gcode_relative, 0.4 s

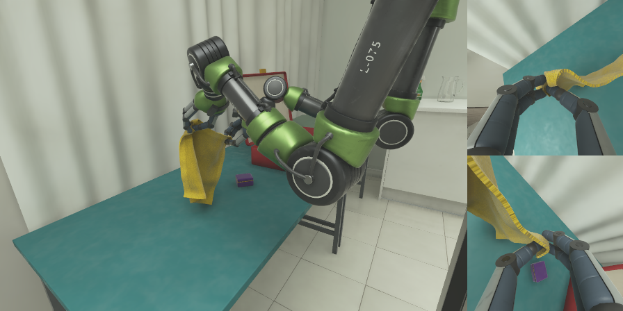R 599 -72 242, 84 2 -54, 43 -63 64, 0, tips 0 -7 146, 12 4 147, -12 4 147. L 605 96 320, 75 -2 -67, -43 -78 -46, 0, tips 0 9 144, 12 -6 146, -12 -3 145. Base. Camera 86 604 473, 56 -76 -33, -82 -58 -4

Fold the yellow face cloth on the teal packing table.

T1 G91 G1 X-15.4 Y-12.7 Z14.9 A-5.1 B0.0 C2.6 S0.0
T2 G91 G1 X-15.8 Y1.7 Z-11.7 A8.7 B-3.1 C-6.5 S0.0
